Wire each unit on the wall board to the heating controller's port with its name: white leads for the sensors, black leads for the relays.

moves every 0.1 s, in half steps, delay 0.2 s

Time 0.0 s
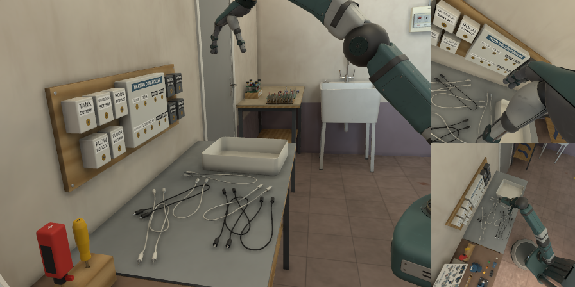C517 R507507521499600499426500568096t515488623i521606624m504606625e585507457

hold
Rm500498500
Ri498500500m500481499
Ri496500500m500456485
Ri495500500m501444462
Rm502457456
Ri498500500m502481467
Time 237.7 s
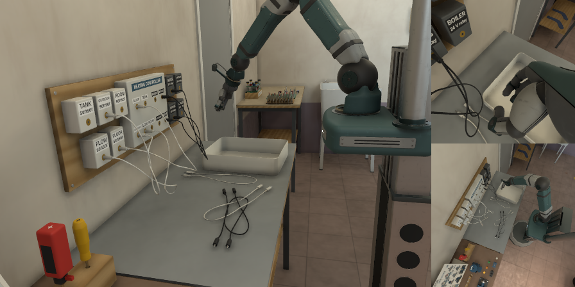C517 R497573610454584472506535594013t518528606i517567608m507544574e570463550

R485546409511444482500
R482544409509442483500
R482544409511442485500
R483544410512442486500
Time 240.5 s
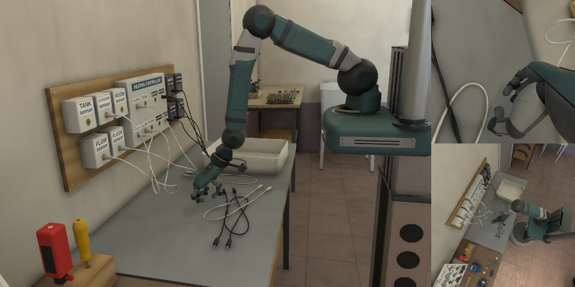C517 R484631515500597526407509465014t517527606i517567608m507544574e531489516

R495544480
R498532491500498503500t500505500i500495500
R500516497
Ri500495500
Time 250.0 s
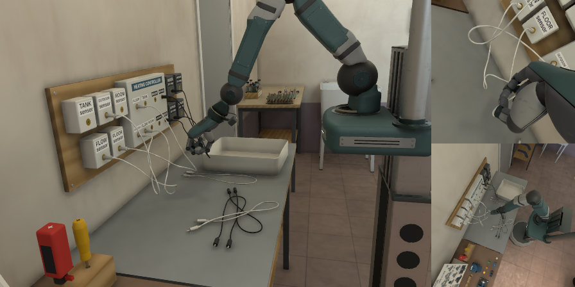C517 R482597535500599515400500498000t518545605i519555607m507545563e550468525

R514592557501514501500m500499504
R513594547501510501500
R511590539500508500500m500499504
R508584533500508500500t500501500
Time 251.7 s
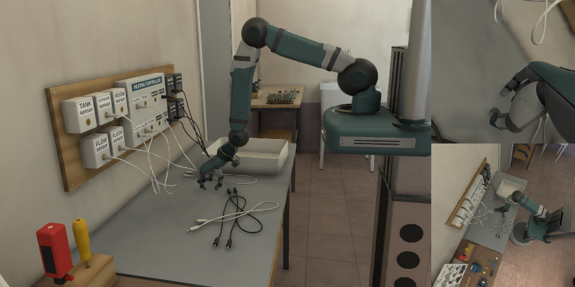C517 R487635555502599516401500513044t515509626i514592627m506545570e532496541

Rt500493499
Rt499496499
R500498500t499501500i500497501
R500478500i500497501
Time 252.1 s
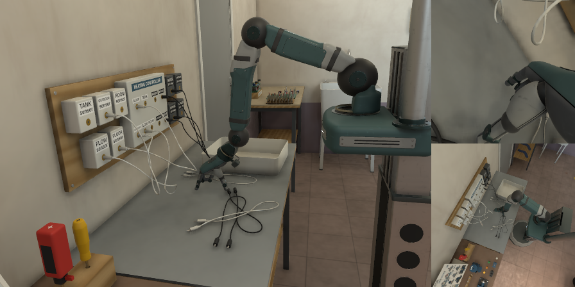C517 R487635555502599516401500513071t516489623i515605624m506544575e532496540

R501454499499500499500t500508501i500496501
R500430494497500497500t500508501i500494501
R499416484496498493500t500511501i500489501
R499424455491492478500t500511497i500487496
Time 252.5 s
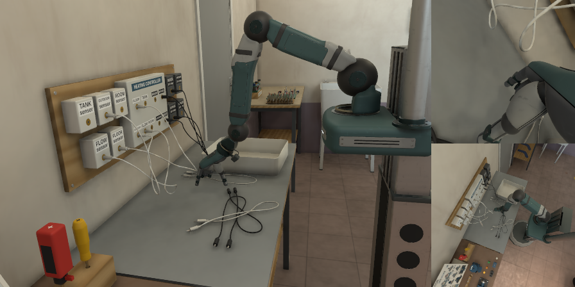C517 R487626554503599515401501513062t515495624i515600625m506544575e536488539

R498444421488484463500t500511492i500489493
R498462399487480453500t500511486i500488484
R498474391488480451500t501510485i501490485
R498480399491480454500t501511489i501490490
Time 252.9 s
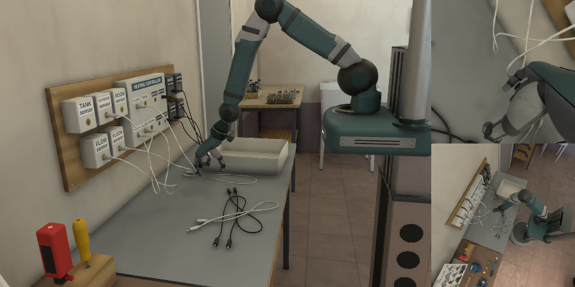C517 R488613542521597510402520505041t515508620i515585620m506544575e542477532

R497484411493482460500t501512494i501490496
R499490431496488469500i501494499
R499494452498492477500t501505499i501495500
R500496476t500504500
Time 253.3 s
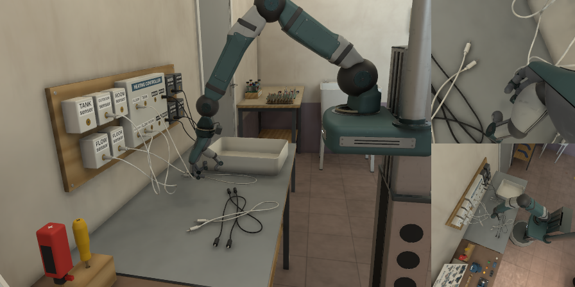C517 R489609521550586509415551489019t517523607i517571608m506544575e539478520

R500498492t499497499i500498499m500500499
Rt499497500i500497500
Rt500501500i500497500
hold
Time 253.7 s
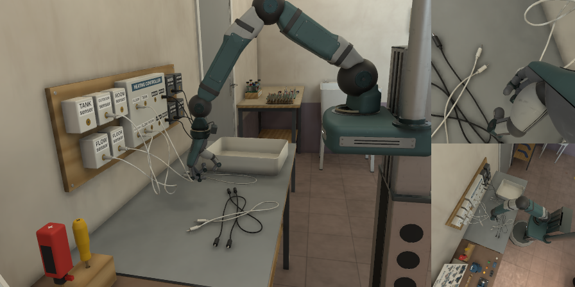C517 R489608518554583510418555488018t516523606i517568607m506544574e538479518

Rt501504500m500500501
Rt500501499i500498499
Rt501503499i501495499m500500498
Rt500499500i500499500m499500500
Rt500502499i500497499m500500499
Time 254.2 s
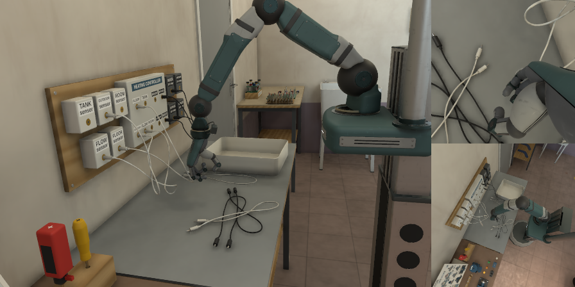C517 R489608518554583510418555488013t517526606i517566607m506544574e538479518

Rt500500501i499503501m500500501
hold
R500502500i499503501m500500501
R499506496500508506500i500501500
R499512490499518514500
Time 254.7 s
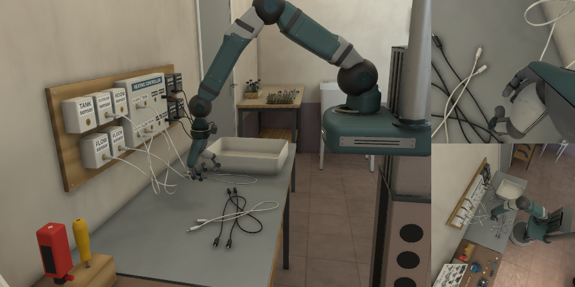C517 R489608518554583510418555488012t517528606i517565608m506544574e538479518

R501520483497528524500
R501526477494536529500
R500530476491540535500
R500532476485542538500
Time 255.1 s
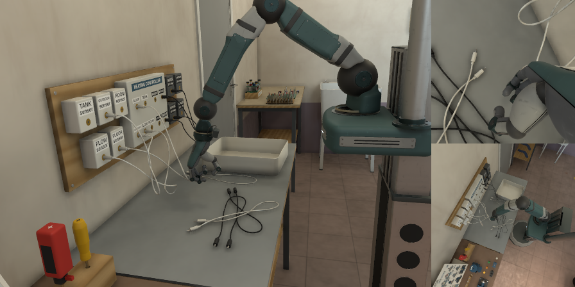C517 R488612515544590500410544501012t517528607i517566608m506543574e539478517

R501534475483542537500
R503534473478540539500
R501536472476538538500
R501536472473536538500
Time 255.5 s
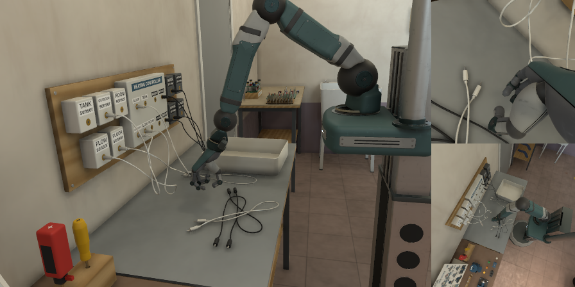C517 R487619509516597480406520526012t517528607i517566608m506543574e537481515

R501532475471532534500
R501528480473526530500
R499524484479520524500
R501518489484512518500
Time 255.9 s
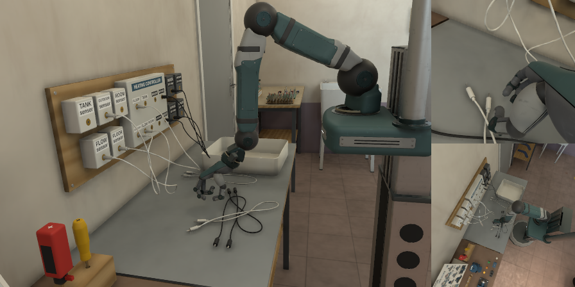C517 R486626502483591462412504547012t517528607i517566608m506543574e529492512

R500508494490506509500
R500502497
hold
R500500500500500500500
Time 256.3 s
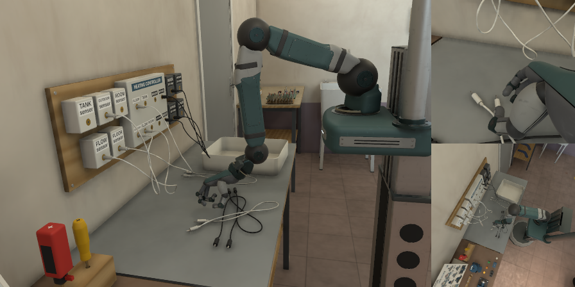C517 R486629500471584455416500554012t517528607i517566608m506543574e526498511

hold
hold
hold
hold
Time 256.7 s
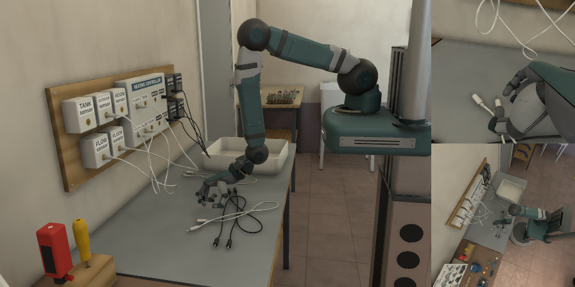C517 R486629500470584454416500555012t517528607i517566608m506543574e526498511

hold
hold
hold
hold
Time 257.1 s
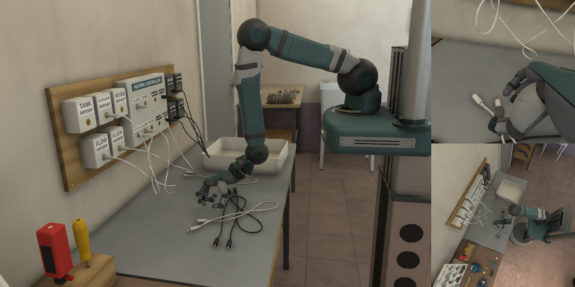C517 R486629500470584454416500555012t517528607i517566608m506543574e526498511

hold
hold
hold
R485512489500498500500t500499500i500501500
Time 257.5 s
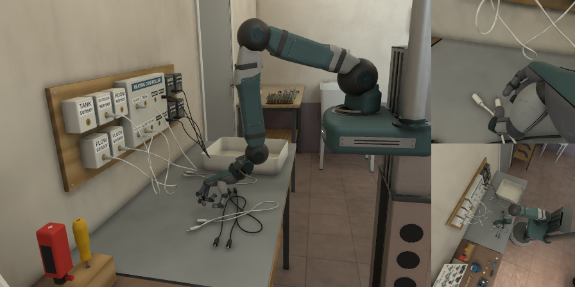C517 R486629500470584454416500555012t517528607i517566608m506543574e526498511

R467526476500494500500t500498500i500502500
R454534464500492500500
R451538461500492500500t500498500i500502500
R463538471500494500500
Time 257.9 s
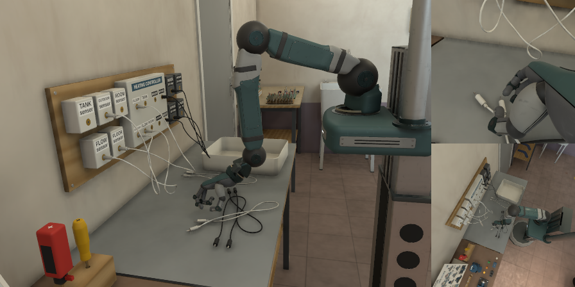C517 R482631498471584454415500553013t517527607i517567608m506543574e525501509

R478536485
R489532494
R499526499
R501514501
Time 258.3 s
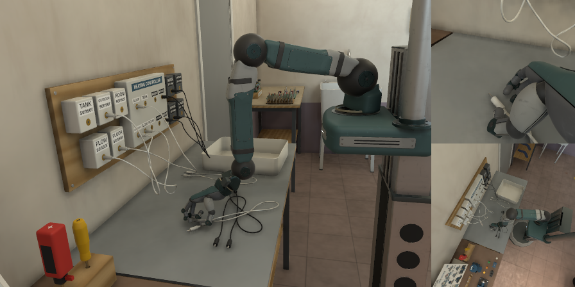C517 R474641491474584453413500549016t517525607i517569608m506543574e522511505

hold
Rt500505500i500495500
hold
Ri500495500
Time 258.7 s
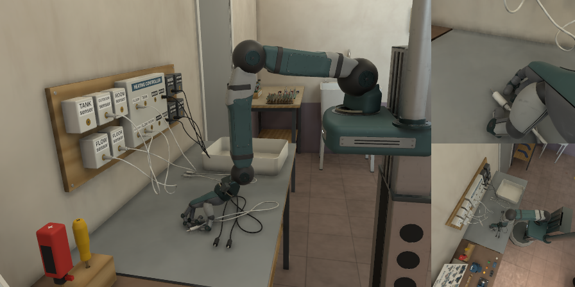C517 R474643491473584453413500549016t518525606i517569608m506543574e522513505

Ri501495500
Ri501495500
Rt500502500i501495500
Rt500503500i500495500
